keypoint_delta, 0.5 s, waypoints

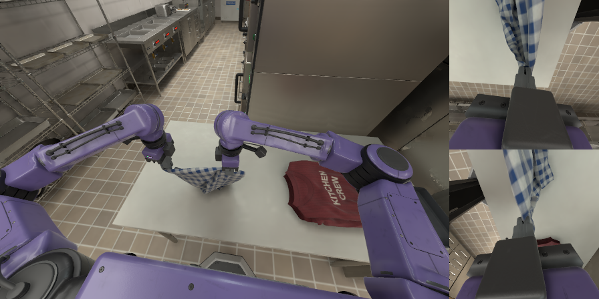R 18 458 286, 0 100 0, 4 0 100, 2. L -210 459 314, 0 100 0, -22 0 -98, 2. Base. Head 8 50. Camera 691, 0 77 64, 100 0 0

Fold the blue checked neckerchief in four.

R502495502500499497501499506 L501495502503499507497499498 B500500500
